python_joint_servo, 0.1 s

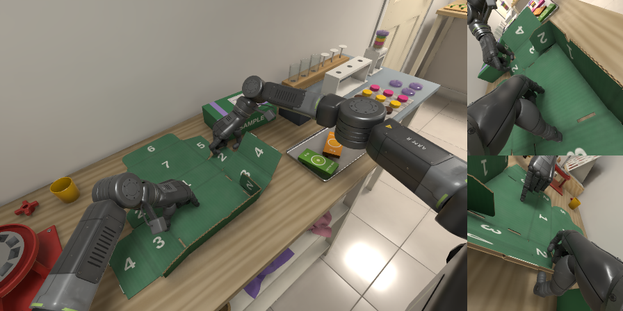R joints 93 22 -92 34 133 -72 -77, 655 -159 24, 2 11 -99, 17 98 11, 28, tips 16 17 107, 16 77 108, 6 44 74, -10 40 66, -22 39 60. L joints 85 33 -79 80 104 -63 -45, 548 73 15, 5 -1 -100, -9 100 -1, 62, tips 16 8 124, 14 -94 127, 6 -45 63, -10 -43 56, -22 -42 51. Torso joints 228. Base. Camera 167 178 585, 57 -43 -70, -63 -77 -4
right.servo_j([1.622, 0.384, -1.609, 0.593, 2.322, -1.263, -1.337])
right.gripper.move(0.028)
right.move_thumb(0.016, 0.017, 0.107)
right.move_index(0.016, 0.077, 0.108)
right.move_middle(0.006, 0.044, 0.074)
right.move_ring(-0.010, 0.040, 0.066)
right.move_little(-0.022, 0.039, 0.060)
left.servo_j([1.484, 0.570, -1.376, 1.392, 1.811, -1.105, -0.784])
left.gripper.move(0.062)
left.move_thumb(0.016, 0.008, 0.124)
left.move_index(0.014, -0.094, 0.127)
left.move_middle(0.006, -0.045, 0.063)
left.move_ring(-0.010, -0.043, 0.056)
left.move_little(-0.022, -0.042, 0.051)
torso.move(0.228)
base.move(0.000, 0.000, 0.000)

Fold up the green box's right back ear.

right.servo_j([1.602, 0.372, -1.595, 0.573, 2.329, -1.257, -1.356])
right.move_index(0.017, 0.077, 0.107)
right.move_middle(0.006, 0.043, 0.074)
right.move_little(-0.021, 0.039, 0.059)
left.servo_j([1.456, 0.567, -1.385, 1.379, 1.808, -1.092, -0.807])
left.gripper.move(0.048)
left.move_thumb(0.015, -0.011, 0.127)
left.move_index(0.015, -0.086, 0.129)
left.move_middle(0.006, -0.044, 0.063)
left.move_little(-0.021, -0.041, 0.051)
torso.move(0.227)
